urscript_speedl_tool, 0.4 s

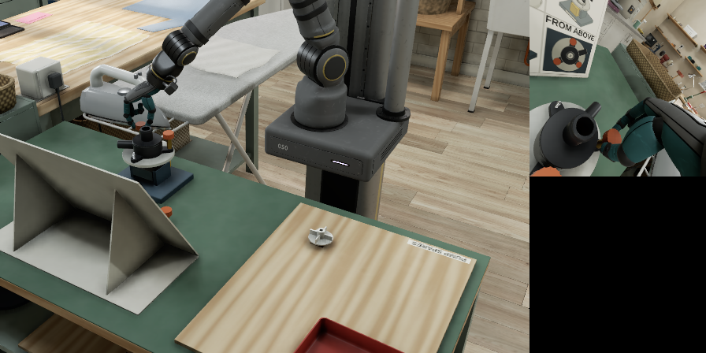R -289 677 1299, 1 100 0, -100 1 7, 10, tips 14 24 104, 13 56 105, 6 38 53. Base. Camera 811, 0 53 85, 100 -1 0

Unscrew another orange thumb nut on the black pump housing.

speedl(in_tool([0.000, 0.000, 0.001, 0.01, -0.01, -1.11]), a=5)
rq_move(255)
set_thumb([0.000, 0.000, 0.000])
set_index([0.000, 0.000, 0.000])
set_middle([0.000, 0.000, 0.000])
set_base([0.000, 0.000, 0.000])
